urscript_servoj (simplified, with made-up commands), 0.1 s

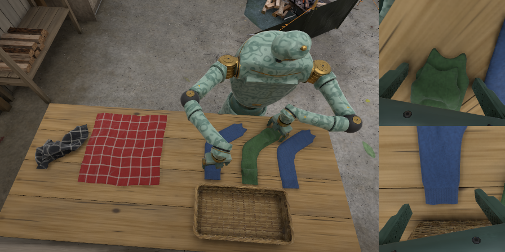R joints 115 41 -91 77 132 -117 63, 637 -282 879, 0 -1 -100, -21 98 -1, 104. L joints 101 27 -90 130 120 -112 78, 389 71 795, 0 0 -100, 87 49 0, 105. Torso joints 158. Base. Camera 982 -398 1900, -48 -2 -88, -7 100 1
right: servoj([2.0017, 0.7165, -1.5797, 1.3393, 2.3124, -2.0372, 1.0946])
right: rq_move(14)
left: servoj([1.7633, 0.4763, -1.5645, 2.2688, 2.0858, -1.9516, 1.3667])
left: rq_move(12)
set_torso([0.158])
set_base([0.000, 0.000, 0.0000])

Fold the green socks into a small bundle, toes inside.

right: servoj([2.0065, 0.7217, -1.5862, 1.3367, 2.3162, -2.0365, 1.1177])
left: servoj([1.7497, 0.4761, -1.5703, 2.2663, 2.0669, -1.9483, 1.3642])
